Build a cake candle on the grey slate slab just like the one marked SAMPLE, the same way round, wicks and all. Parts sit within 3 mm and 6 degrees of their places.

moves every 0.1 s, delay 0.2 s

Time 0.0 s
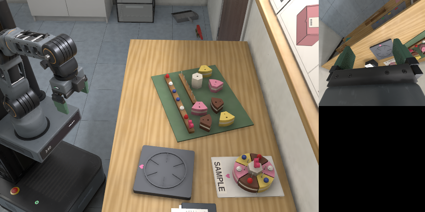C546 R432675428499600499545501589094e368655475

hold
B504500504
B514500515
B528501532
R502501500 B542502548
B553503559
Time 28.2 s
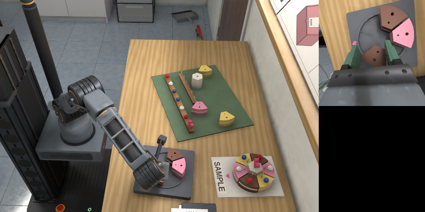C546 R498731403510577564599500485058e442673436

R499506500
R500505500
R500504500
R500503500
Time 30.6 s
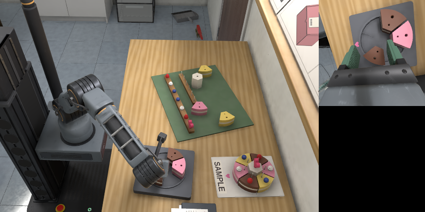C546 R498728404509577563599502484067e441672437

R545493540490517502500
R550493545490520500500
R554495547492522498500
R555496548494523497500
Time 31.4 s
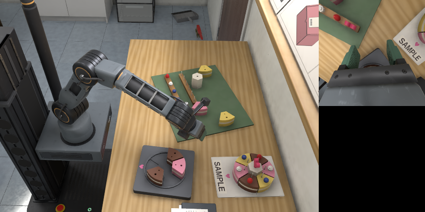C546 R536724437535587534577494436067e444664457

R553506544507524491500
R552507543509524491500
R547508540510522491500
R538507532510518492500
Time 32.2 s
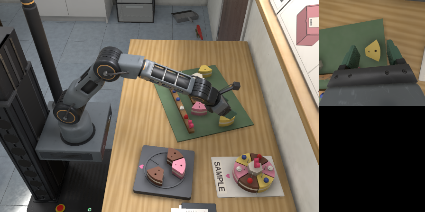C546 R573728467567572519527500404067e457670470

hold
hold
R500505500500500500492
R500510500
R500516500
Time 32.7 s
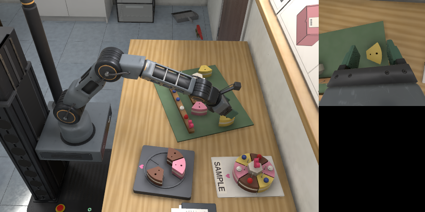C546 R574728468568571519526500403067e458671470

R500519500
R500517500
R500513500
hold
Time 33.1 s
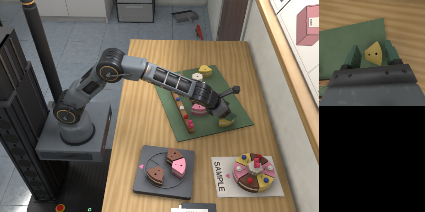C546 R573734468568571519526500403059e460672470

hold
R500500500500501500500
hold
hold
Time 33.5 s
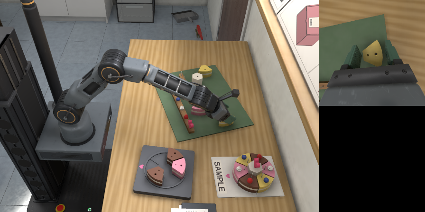C546 R574737468568571519526500403059e460673470

R500500500499500500483
hold
hold
hold
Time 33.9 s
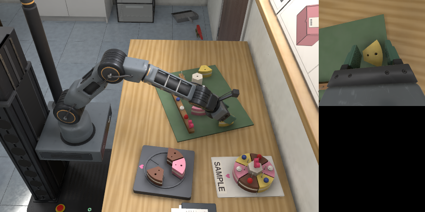C546 R574738468568571518525500403059e460672470

hold
hold
R500499499
R500495499
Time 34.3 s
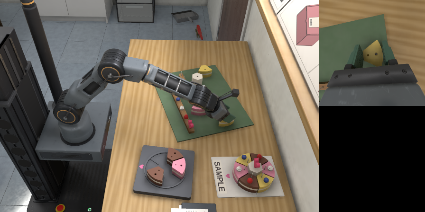C546 R574738468568571518525500403046e460672470

R500489500501500500495
R499483500
R497481498500499500500
R492483490499499500500
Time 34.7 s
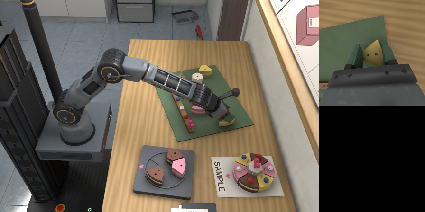C546 R574736468568571518525500403046e460672470

R484487481499498501500
R473486468498497503500
R463486457498497504500
R457486449498497503500
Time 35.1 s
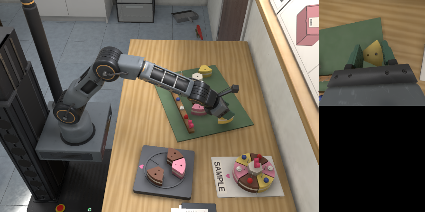C546 R570729464568571518527499404046e456669469

R453487445499497502500
R452489443499497502500
R451492442500497502500
R452495443500497501500
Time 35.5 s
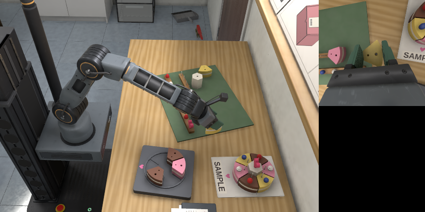C546 R553723444564574520531499405046e445663464

R451496442501498499500
R451499442501499498500
R452501443501499498500
R459502452501499498500
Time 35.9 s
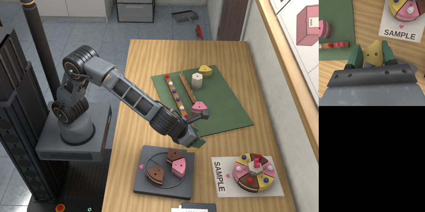C546 R533720421563574523535499406046e435660458

R467503461501499498500
R479503475501500498500
R489502486
hold
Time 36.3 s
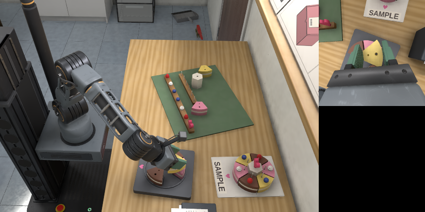C546 R516721401565572525536500407046e431661451

hold
R500500500
hold
hold
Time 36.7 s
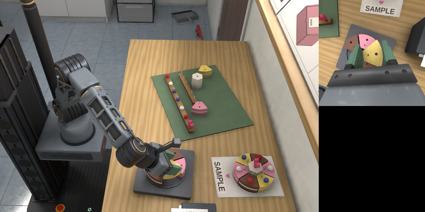C546 R513721398566571525536500407046e430661450

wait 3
R501503500
R501507500
R501514500
R500518500500500501500
R500520500
R500519500
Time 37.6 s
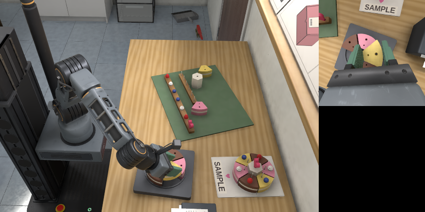C546 R513724398566571525536500407046e431662449

R500515500
R500512500
R500507500
R500503499
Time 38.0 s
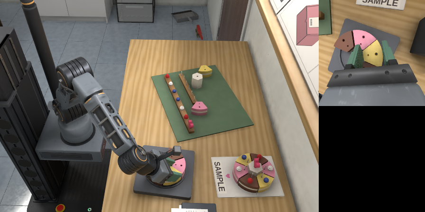C546 R513732398565571525536501407046e433663447

R500500499
hold
R500500500
hold
hold
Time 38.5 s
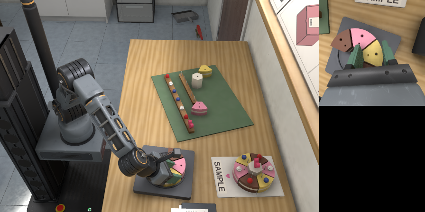C546 R513734397565571525536500407046e433663446

R500500500500500500513
hold
hold
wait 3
R500498500
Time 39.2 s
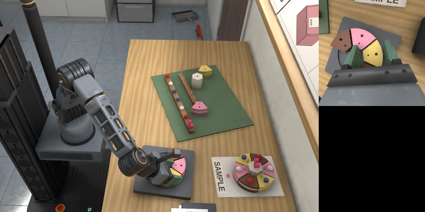C546 R513734397565571525536501407059e433663446

R500493500
R500487500
R500482501
R502482508500501498500
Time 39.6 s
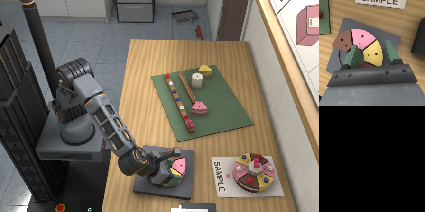C546 R513732397565571525536500407059e433663446

R505486518500502495500
R509489533499504492500
R514490548497506489500
R517489561496507488500
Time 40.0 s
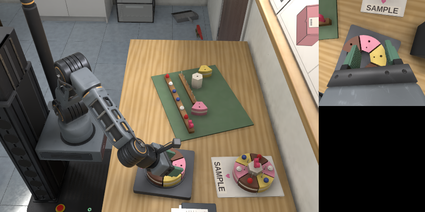C546 R515725402569568524534499406059e431661450

R519490567496507489500
R519491570496507491500
R520493572495506492500
R520495572496504494500
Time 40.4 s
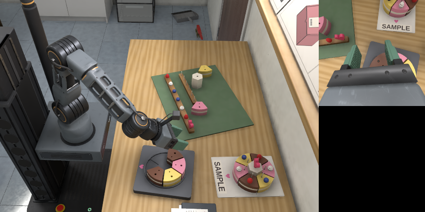C546 R524721432582556511521487403059e420654469

R521496572497503497500
R522497572497502500500
R522499572498502502500
R522501570499502504500
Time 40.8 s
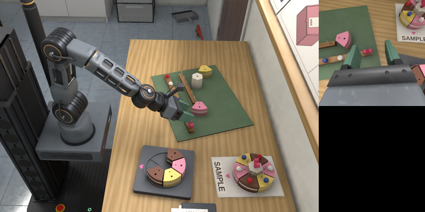C546 R531719458585552504516481403059e416653475

R522503568499503506500
R522504566500503508500
R522506568501503511500
R523508571502504512500
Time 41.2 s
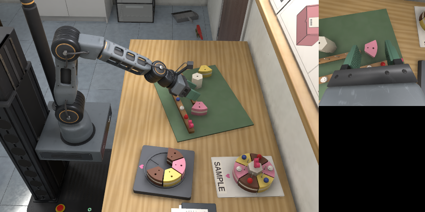C546 R540720486582557498513479403059e422654478

R523510572503504514500
R523511571505504515500
R523512570507503516500
R522513565508501516500
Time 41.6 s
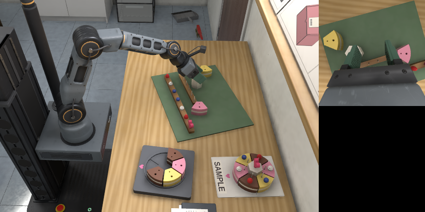C546 R550723515570571496510484402059e437659487

R519512555508500514500
R514509541507499510500
R509504523505499506500
R505502511
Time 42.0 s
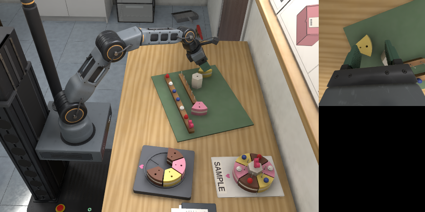C546 R558728541553585502510496401059e455672501

hold
hold
hold
hold
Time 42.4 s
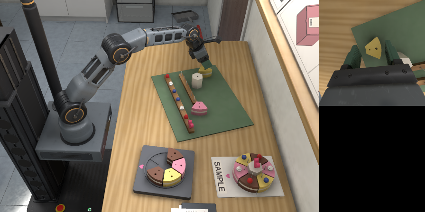C546 R560729546550587505511499401059e460678504

hold
R501499499
hold
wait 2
R500505500
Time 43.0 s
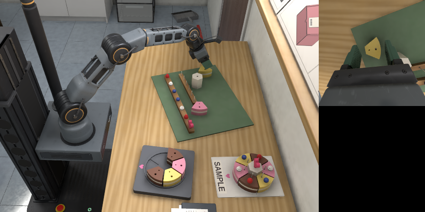C546 R560729545550586505511500401059e460678504

R500510500
R501515501
R501518501500501500500
R501517501
R500513500
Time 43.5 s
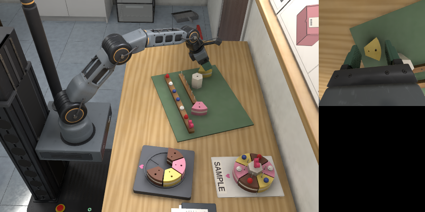C546 R560733545550586505511500401059e460678504

hold
hold
R500500500
hold
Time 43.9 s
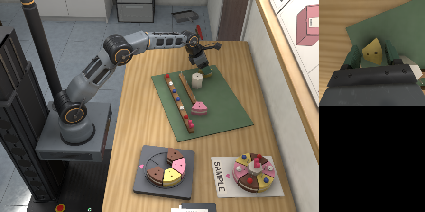C546 R560738545550586505510500401059e461679505

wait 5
R499500500500500500483
hold
hold
hold
hold
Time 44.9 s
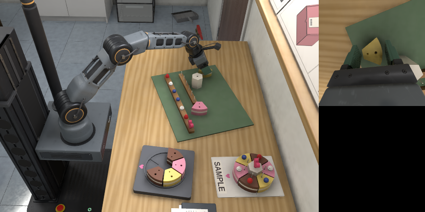C546 R560738546550586505510500401059e461679505

hold
hold
hold
R500497500500500500495
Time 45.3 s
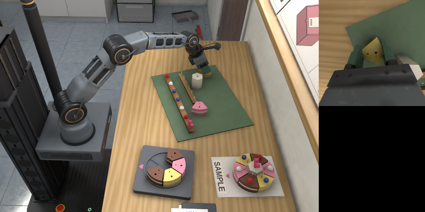C546 R560738546550586505510500401046e461679505

R500491500
R500482500
R500474500
R499470498
R498469496501502501500
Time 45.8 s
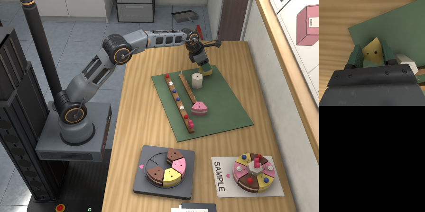C546 R560732546550586505510500401046e460679504

R495474485501507503500
R489482471502515505500
R482487454503524507500
R477490440504531508500
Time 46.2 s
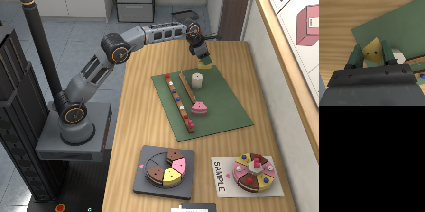C546 R559722542548588502504501400046e459677503

R474492432504536509500
R471493429504538509500
R470494429503540508500
R469496430502541507500
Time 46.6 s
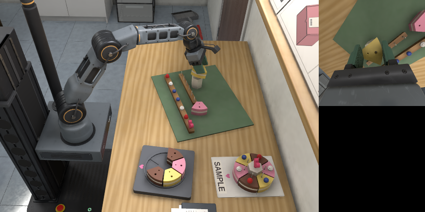C546 R549718517536593489459505409046e452668494

R468497430501542506500
R468498431500542505500
R468500433499543505500
R466501433498544505500
